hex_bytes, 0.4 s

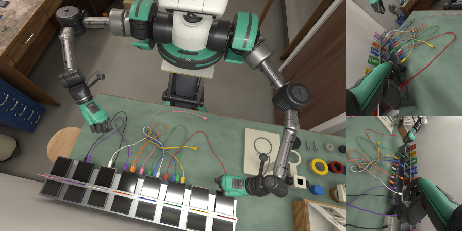R -298 674 253, -22 92 -31, 80 -1 -60, 15, tips 17 26 106, 18 68 108, 6 43 74, -10 40 66, -22 39 60. L 212 791 42, -4 99 -13, 98 1 -22, 2, tips 18 -34 106, 18 -58 108, 7 -45 63, -10 -43 56, -22 -42 51. Base. Camera 909, 0 91 42, 100 0 0

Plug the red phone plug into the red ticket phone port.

800800800800800800D8C8008008008008008008008008008008008008008008007E980F80C800800800FFF800800800800800800800800800800800800800800800800800800
